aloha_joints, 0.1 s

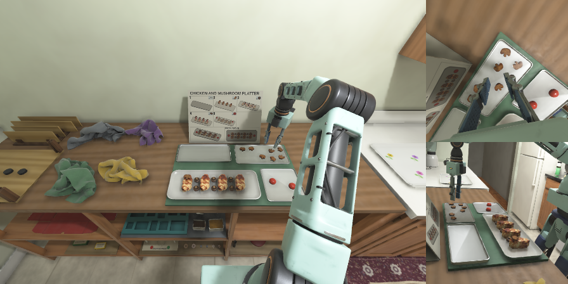R joints 26 55 21 64 -19 64 -146, 642 -166 976, 0 1 -100, -63 -78 0, 40. Torso joints 427. Base. Camera 3 135 1569, 73 0 -68, 1 -100 0
[0.459, 0.965, 0.373, 1.118, -0.331, 1.121, -2.553, 0.29, 0.427, 0.000, 0.000, 0.000]

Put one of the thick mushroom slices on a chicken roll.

[0.465, 1.031, 0.357, 1.068, -0.343, 1.091, -2.558, 0.29, 0.427, 0.000, 0.000, 0.000]
